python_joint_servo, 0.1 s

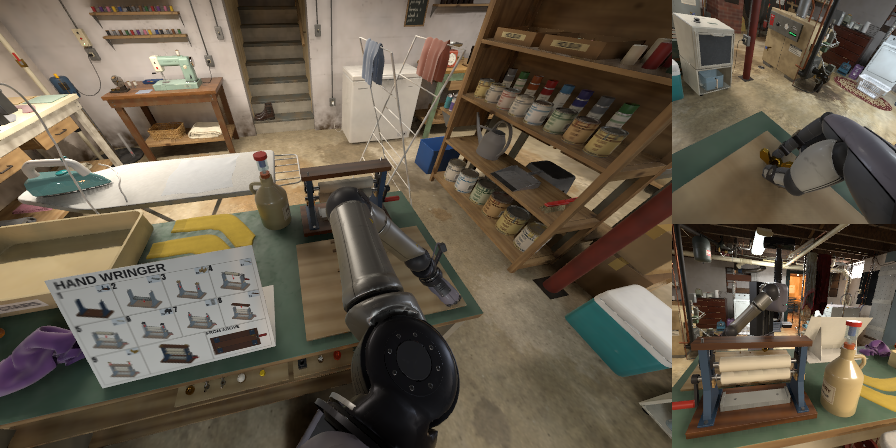R joints 95 42 -48 102 11 -20 150, -16 -542 21, -23 -44 -87, -89 46 0, 3, tips 13 27 104, 13 49 106, 5 37 53, -9 36 47. Torso joints 828. Base. Head -56 46. Camera 95 -69 683, 39 -58 -72, -83 -56 0
arm.servo_j([1.665, 0.728, -0.830, 1.787, 0.199, -0.354, 2.610])
arm.gripper.move(0.003)
arm.move_thumb(0.013, 0.027, 0.104)
arm.move_index(0.013, 0.049, 0.106)
arm.move_middle(0.005, 0.037, 0.053)
arm.move_ring(-0.009, 0.036, 0.047)
torso.move(0.828)
base.move(0.000, 0.000, 0.000)
head.move(-0.973, 0.797)

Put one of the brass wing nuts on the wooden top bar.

arm.servo_j([1.742, 0.710, -0.902, 1.837, 0.195, -0.357, 2.576])
arm.gripper.move(0.000)
arm.move_thumb(0.014, 0.040, 0.100)
arm.move_index(0.015, 0.035, 0.101)
arm.move_middle(0.005, 0.037, 0.054)
arm.move_ring(-0.009, 0.035, 0.048)
